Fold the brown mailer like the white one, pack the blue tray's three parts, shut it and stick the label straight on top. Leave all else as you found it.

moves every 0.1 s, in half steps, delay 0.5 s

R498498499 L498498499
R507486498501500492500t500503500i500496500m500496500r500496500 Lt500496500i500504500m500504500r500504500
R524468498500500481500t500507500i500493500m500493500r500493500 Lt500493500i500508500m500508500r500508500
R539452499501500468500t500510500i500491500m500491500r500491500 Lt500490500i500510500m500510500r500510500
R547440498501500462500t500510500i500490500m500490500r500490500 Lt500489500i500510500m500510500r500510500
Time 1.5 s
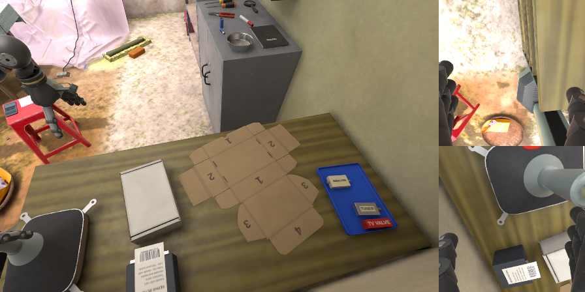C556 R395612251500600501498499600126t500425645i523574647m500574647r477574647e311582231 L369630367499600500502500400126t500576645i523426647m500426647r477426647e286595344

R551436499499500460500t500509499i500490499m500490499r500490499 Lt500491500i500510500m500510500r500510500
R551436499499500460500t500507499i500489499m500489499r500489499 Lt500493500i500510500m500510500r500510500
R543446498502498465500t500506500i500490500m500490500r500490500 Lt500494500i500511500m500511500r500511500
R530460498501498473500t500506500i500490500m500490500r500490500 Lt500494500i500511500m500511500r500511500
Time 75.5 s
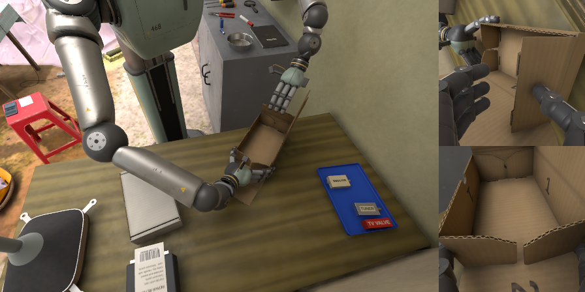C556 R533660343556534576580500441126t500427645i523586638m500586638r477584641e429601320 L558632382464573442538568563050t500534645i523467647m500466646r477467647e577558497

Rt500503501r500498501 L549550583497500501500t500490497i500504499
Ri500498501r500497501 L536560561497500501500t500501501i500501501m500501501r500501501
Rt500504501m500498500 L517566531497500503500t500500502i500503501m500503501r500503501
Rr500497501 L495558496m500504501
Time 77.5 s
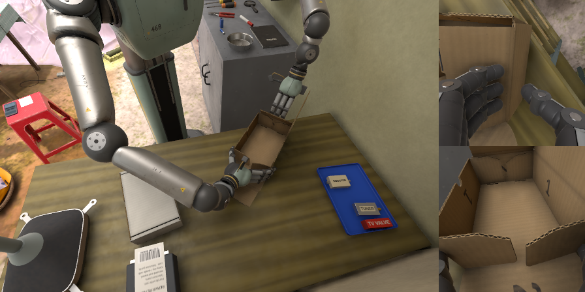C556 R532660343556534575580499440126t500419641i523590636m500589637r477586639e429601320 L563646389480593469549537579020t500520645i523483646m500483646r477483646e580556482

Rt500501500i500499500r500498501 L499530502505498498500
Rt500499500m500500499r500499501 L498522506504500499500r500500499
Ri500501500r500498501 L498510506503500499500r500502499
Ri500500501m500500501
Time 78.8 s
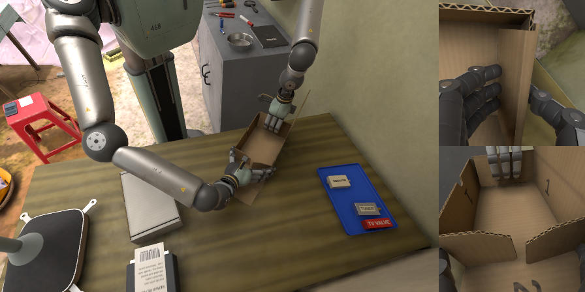C556 R533660343556534576580499441126t500418641i523590636m500589637r477585641e429601321 L561660385500600500553500585022t500521645i523480647m500481646r477480647e578556450

Rt500502501m500499500 Lm500502500r500502500
Rt500501501 Lr500506500
Rr500498501 Lm500501499
Lt500495499i500502499m500503499r500502499
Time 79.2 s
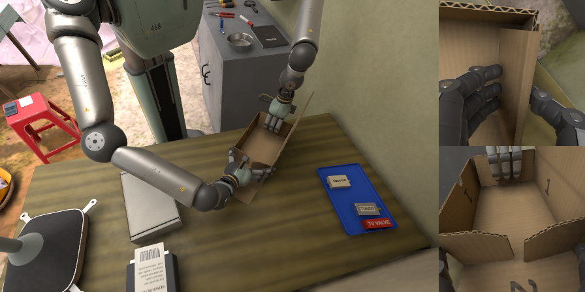C556 R532660343556534575580500440126t500417640i523590636m500589637r477583642e429601320 L561660385500600500553500585022t500521645i523481647m500481647r477480647e578556450

Rt500501500m500501500 Lt500486495i500507498m500507498r500504498
Lt500478491i500511496m500511496r500509496
Lt500477490i500511497m500512496r500511496
Rr500498501 L496500501497500501500i500509497m500511496r500510496
L496500501494500504500i500507498m500509497r500508498
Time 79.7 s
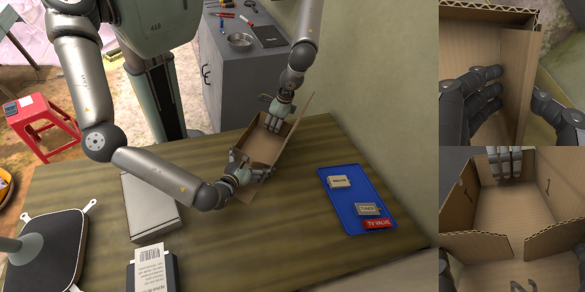C556 R532660343556534575580500440126t500416640i523590636m500588637r477583642e429601320 L561660385500600500553500585022t500522645i523481647m500482647r477483647e578556450

L497500501488500511500
L499500502480500514500t500484493i500507498
L501500504473500518500m500509497
Rr500498501 L500500506467500522500r500507497
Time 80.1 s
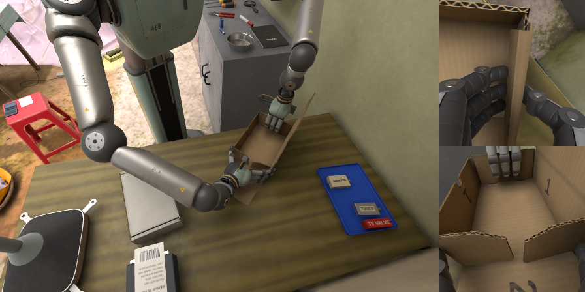C556 R532660343556535575580500440126t500416640i523590636m500589637r477583641e429601320 L561661386500600500553500585005t500512642i523489644m500489645r477489645e578557450

L500502506465500522500i500508497
L501502504467500522500
L501502504473502516500
L499500502481502510500t500486494m500511495r500509496
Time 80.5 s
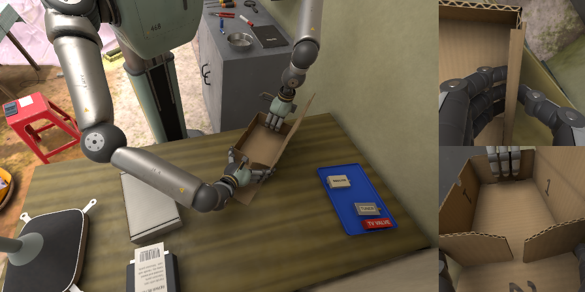C556 R532660343556534575580500440126t500416640i523590636m500589637r477583641e429601320 L561661386494600492553509584004t500512642i523490645m500490645r477490645e579558458

L498500499489500507500t500487495i500510495r500510496
hold
hold
Rt500504502m500499500 L496500499505500498500t500490497r500509496
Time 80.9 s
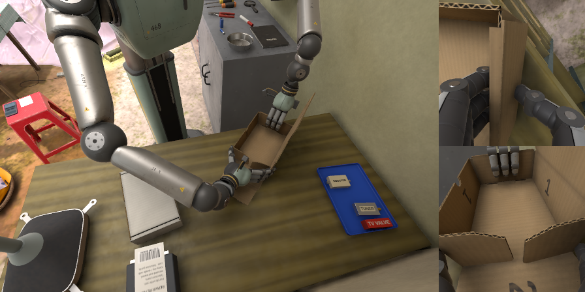C556 R532659343556535575580500440126t500416640i523590636m500589637r477583641e429601320 L562661387480593470549536579004t500510642i523489646m500489646r477489646e580562477

Rt500507504i500498501m500497501r500496502 L497500497515500493500t500493498i500508496m500509495r500507496
Rt500507504 L494502494531502485500t500496499i500507496m500508496r500506497e506480415
Ri500497502 L493504491543502479500t500497500i500506497m500507497r500505498e501476375
L493506491551502476500t500498500i500504498m500506498r500503499e488476347
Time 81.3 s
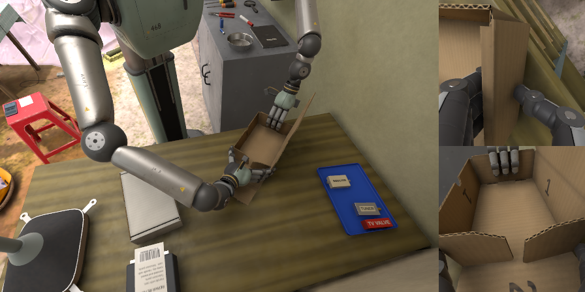C556 R532660343556534575580500440126t500416640i523590636m500589637r477583641e429601320 L562661388476589462548545576003t500510641i523489646m500489646r477489646e579564483

Rr500495503e511496504 L493508491553502476500m500504499e474480340
Rt500504502 L494510494543502481500t500497500i500502499r500501500e464484367
L496508499531500485500i500501500m500502500r500500501e466482397
Re506498500 L497508501516500491500m500501500r500499501e476488441
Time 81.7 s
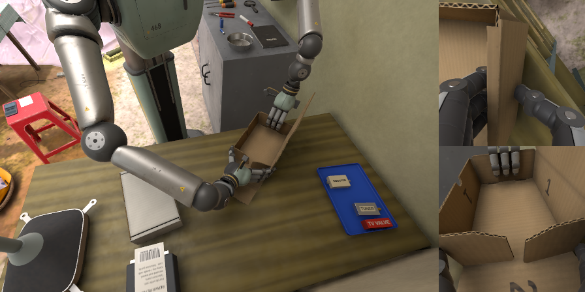C556 R532660343556535575580500440126t500418641i523590636m500587638r477583641e429601320 L562661387483596477551528581004t500511642i523489645m500490646r477489645e580560467

hold
L499506504m500502499r500501499
hold
Rt500503501i500499500r500496502 Lt500492498i500501500r500502499
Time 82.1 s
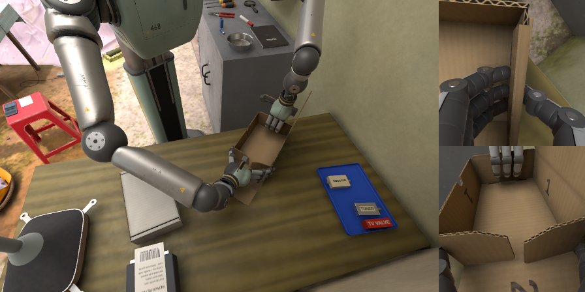C556 R532660343556534576580500441126t500418641i523589637m500587638r477583642e429601320 L561661386497600508554494584005t500514643i523490644m500491645r477491645e576556444

Rt500501500i500499500r500499500 Lt500488496i500503499m500504499r500504499
Rt500499500i500501500m500501500r500501500 L497506501i500504499m500505499
Ri500501499m500501499 L497508501t500488495r500505498
Rt500499500 L497510501
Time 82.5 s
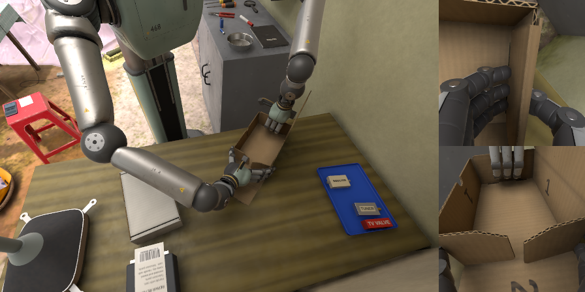C556 R532660343556534575580500441126t500419641i523589637m500587638r477583642e429601320 L561662386502599515553486583006t500515644i523490645m500491645r477490645e574554437

Rr500499500 L497512501i500504498m500505498
Rt500501500 L497514501
Ri500500501 Li500504499
Rt500502500
hold
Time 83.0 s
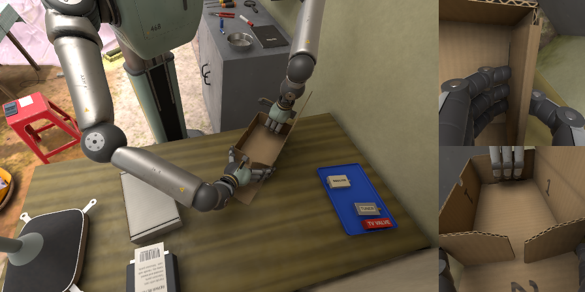C556 R532660343556534575580500441126t500417641i523590636m500588637r477585641e429601320 L561662386502599515553486583005t500514644i523491645m500491645r477491645e574554437

hold
R502508507t500495498i500497502m500502500r500497502 Lt500489496i500503499m500503500
R503516510t500494497i500497501m500498502r500497501 L499514504502500501500
Rm500494504 L497516503505500498500t500490497m500502500r500503499
R500506506m500495504 L497520503506500496500t500488496i500502500m500504499
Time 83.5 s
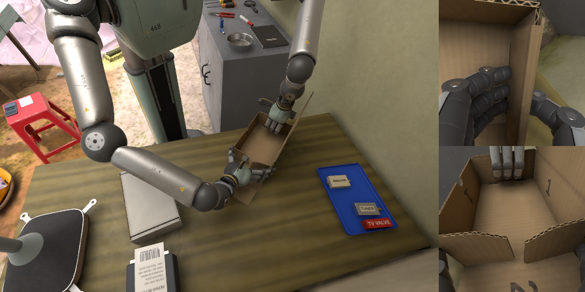C556 R532660343556534575580500440126t500418640i523591636m500588637r477585641e429601320 L561662386502599515553486583005t500514644i523492644m500492645r477491645e573554437

Rt500501501i500499501m500501500 L497524503506500494500t500489496i500501500r500502500
Rt500506503i500498501m500499500r500496502 L497526503508500494500m500503499e484508462
Rt500510505i500495503m500496501r500493503 L496528505508500496500e482504466
Rt500511506i500493504m500494503r500491504 L498528506505500498500e488504474
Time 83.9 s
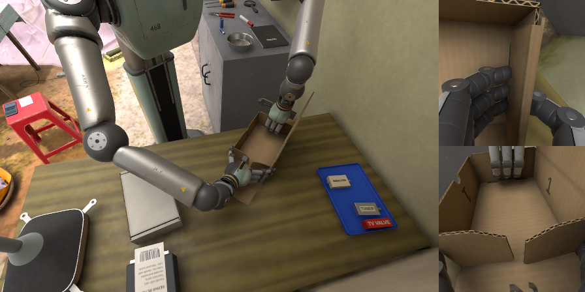C556 R533661344556534575580499440126t500414638i523591636m500588637r477585640e430602321 L561662386502599516553485583005t500514644i523492644m500492645r477491645e573554436

Le493506485
Rt500507504r500491505
R502504505t500507503m500495502r500489505
Rt500507503i500496503m500494503
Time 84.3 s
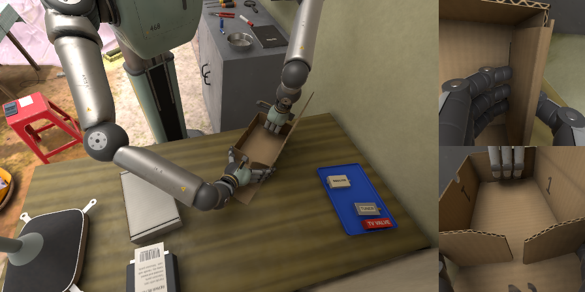C556 R533661344557534575580499440126t500415639i523590636m500588638r477585640e430602321 L561663386507597522553478582005t500515644i523492644m500493644r477492645e571554431

Rr500489505
Ri500496502
hold
Rt500504502i500497501m500496502r500491504 Lt500487495
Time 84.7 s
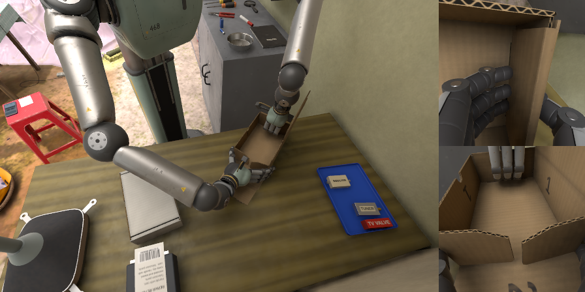C556 R533661344556534575580499440126t500418641i523587638m500585639r477584641e430602321 L561664386509597523552476582005t500515644i523492644m500493643r477492644e569552428

R499502508t500502501i500500501m500499501r500497502 L499520508496500505500t500481491i500505498m500506499r500505498
Rt500499500i500501500m500501500r500501500 L499518508489500507500t500478490i500506498m500507499r500507498
R498500506i500501499m500501499r500500499 L499514508482500509500
R497498503t500499499i500501499r500500499 L499512508480502510500m500507498
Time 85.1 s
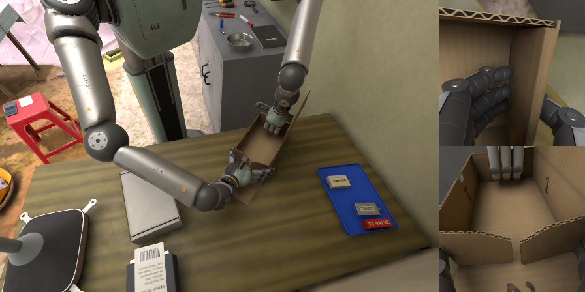C556 R533661344557534575580499440126t500420642i523585639m500584640r477582642e430601321 L561664386509597523552476582005t500515644i523492644m500493643r477492644e569552428

R490494492t500499499m500501499r500500499 L500510506480502510500r500507497
R483488477t500497498i500502498m500502498r500502499 L500508506480500510500
R472484460t500494496i500503498m500504497r500504497 L500508506485500507500
R464482451t500493496r500506496 L500508506492500504500
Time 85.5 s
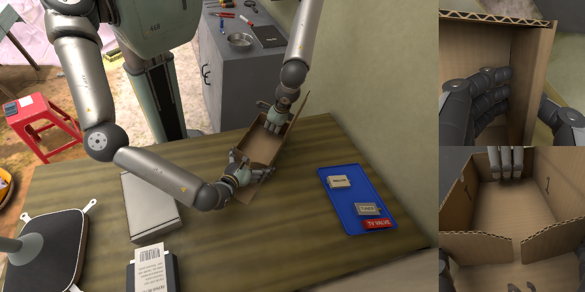C556 R533661344556534575580499440126t500419641i523587638m500585639r477584641e430602321 L561664386507598518553482583004t500515644i523493644m500493644r477492644e571552431

R467484456t500493496i500501500m500502499r500504497 L499508504t500481491i500509497m500510497r500509496
R477488469t500495497 L497508503497500501500
R488494485 L499508504
R494496498t500498498
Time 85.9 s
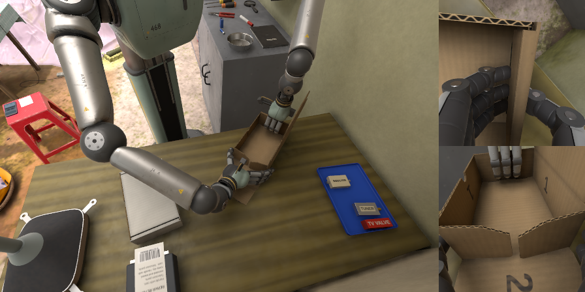C556 R530660340556534575580500440126t500417640i523588637m500587638r477585640e429600320 L561663386501600503554497584004t500513643i523491645m500491645r477491645e576552443

Lt500482491i500509496m500511495r500510495
Rm500501500
R499500502
Rt500499500
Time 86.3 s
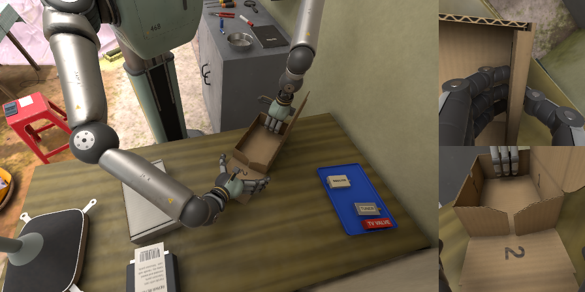C556 R524657332556534575580500440126t500410636i523590636m500589636r477590637e427596317 L561663386500600500555500584004t500512643i523491645m500491645r477490646e577552447

R495496496t500500501i500496503m500497502r500498502
R483486477499498497500t500504503i500493505m500494504r500494504
R472478460492494493500t500508506i500490507m500491507r500491507
R468470453479486482500t500511507i500489507m500489507r500489507
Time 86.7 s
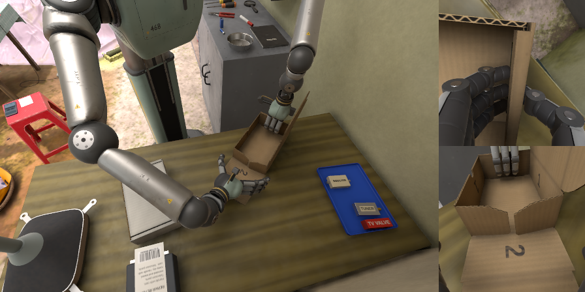C556 R524657331556534576580500441126t500409634i523590636m500590636r477590636e427596317 L561663386499600500555501584004t500512643i523491645m500491645r477490646e577552447

R471464456466476471500t500512508i500488506m500488507r500488507
R476460460456470461500t500512506i500488504m500488505r500488504
R478462465450466455500t500512504i500488502m500488503r500488502
R479466469448464454500t500511502i500490501m500490501r500489501
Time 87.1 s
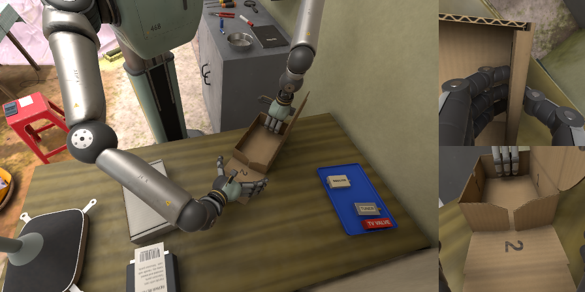C556 R522655328556534576581498441126t500410636i523586640m500587639r477586639e427594316 L561663386499600500555501584004t500512643i523491645m500491645r477490646e577552447

R481474474451464453500t500506501i500490500m500490500r500490500 L500508506497500503500
R484488484454462450500t500503500i500490500m500490500r500490500 L502508507489500507500
R487504495457462449500t500504499i500490499m500490499r500490499 L501508509481500512500
R489510500458460449500t500507500i500490500m500489500r500490500 L503508510472500520500
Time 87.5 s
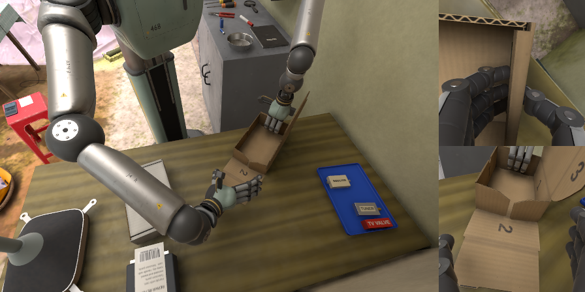C556 R516648318551542575585464462126t500423644i523571647m500573646r477572646e426583311 L561663386499600500555501584004t500512643i523491645m500491645r477490646e577552447

R492514506463464453500t500510500i500489500m500489500r500489500 L502506511469502523500t500483492r500511495
R497510508471472462500t500511500i500490500m500489500r500489500 L502506511469502521500
R502510513480480474500t500511499i500496500m500495500r500495500 L501504509473502518500t500485494i500512495m500514495
R514508522488488485500t500510499i500496500m500495500r500496500 L500504506481500510500
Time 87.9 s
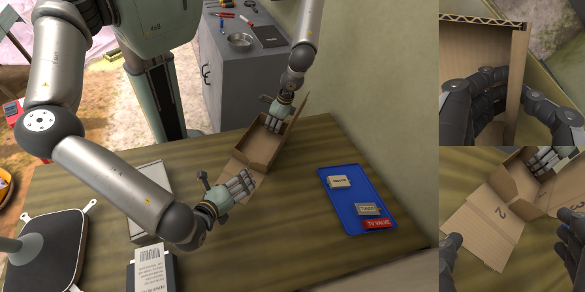C556 R512644312548550572569428504111t500431646i523558647m500559647r477558647e421574307 L561663386496600494555507584004t500512643i523491645m500491645r477490646e578552450

R522508529494494492500t500510499 L501502504
R524508529496496494500t500502500i500499500m500499500r500499500 L499502502500500500500
R522506527498496495500t500510501i500495500m500495500r500495500e516504503 L496502499508500494500
R515504522499498496500t500521500i500490499m500490499r500490499 L492502493520500486500e500484432
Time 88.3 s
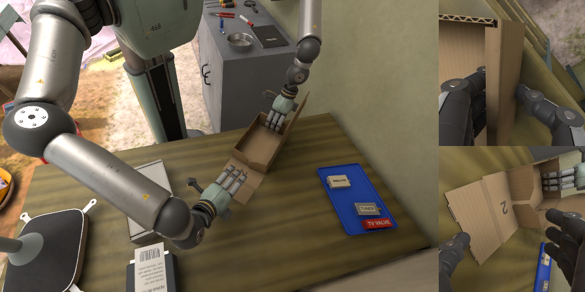C556 R511647314547553570537415539085t500443645i523545647m500546647r477545646e418572306 L562663387480594472552535578004t500510642i523489646m500489646r477489646e581558472

R510504519t500530499i500487499m500487499r500487499 L489502488525502483500e497482412
Rt500529499i500492499m500492499r500492499 L488502485522502485500t500482491i500508496m500510496r500509496e493488417
R509502516t500509501i500508501m500508501r500508501 L489504488514500490500e493492440
Rt500505501i500511501 L489504488
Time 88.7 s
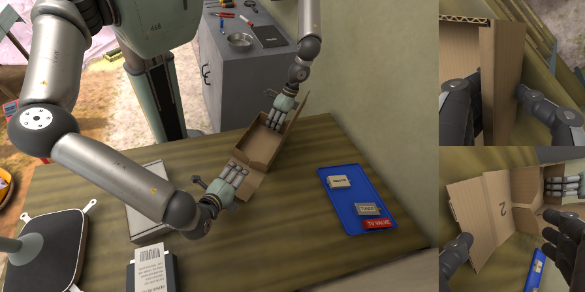C556 R515649317547554570532416544083t500443644i523544647m500544647r477544647e420573307 L562663388480593471552536578003t500511642i523489646m500490646r477490646e581558475

Rt500504501 L491504490500502500500
Rt500508501 L491504490497502501500
Rt500512501
Rt500514501
